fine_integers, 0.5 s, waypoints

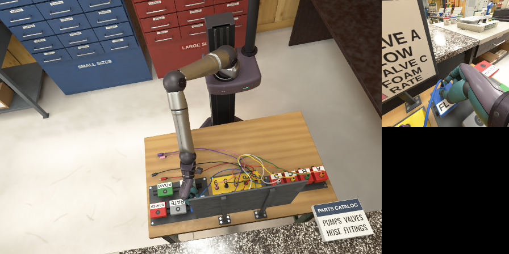R 673 -254 123, 50 40 -77, 65 -76 2, 3, tips 15 34 124, 16 59 126, 7 45 63, -10 43 56, -22 42 51. Base. Camera 1012 -174 1408, -51 -4 -86, 12 99 -12
67261,-25431,12275,-25894,-9688,-9576,293,1534,3417,12420,1560,5942,12552,665,4478,6314,-1006,4337,5573,-2175,4171,5128,0,0,0

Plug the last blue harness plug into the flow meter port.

67038,-25257,11317,-25892,-9681,-9530,0,1950,6430,11067,2177,3090,11202,661,4476,6300,-1006,4337,5673,-2132,4169,5131,-11,-14,-1
